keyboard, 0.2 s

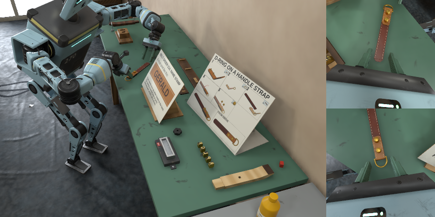R -215 930 1473, 30 82 49, 85 0 -52, 56. L -104 923 1656, -33 76 -56, -86 0 51, 48. Base. Camera 967, 0 63 78, 100 0 0

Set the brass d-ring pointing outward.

R> a6 r22 s10 L> d7 r25 w10
